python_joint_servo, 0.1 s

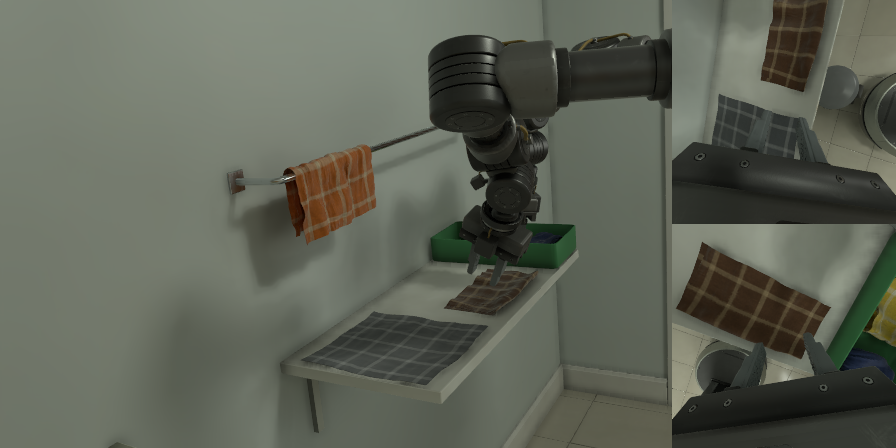R joints 90 13 -106 86 -72 -11 124, 583 -112 909, 20 -2 -98, 62 -77 14, 54. L joints 95 30 -120 114 -38 -27 71, 544 123 928, 41 -31 -85, -90 -1 -43, 35. Torso joints 781. Base. Camera 41 1253 1339, 57 -79 -23, -82 -56 -12
right.servo_j([1.563, 0.224, -1.852, 1.502, -1.250, -0.186, 2.165])
right.gripper.move(0.054)
left.servo_j([1.666, 0.515, -2.093, 1.991, -0.672, -0.474, 1.238])
left.gripper.move(0.035)
torso.move(0.781)
base.move(0.000, 0.000, 0.000)

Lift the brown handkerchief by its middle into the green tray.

right.servo_j([1.566, 0.171, -1.868, 1.404, -1.254, -0.113, 2.268])
left.servo_j([1.679, 0.551, -2.085, 1.976, -0.658, -0.390, 1.202])
left.gripper.move(0.038)
torso.move(0.783)
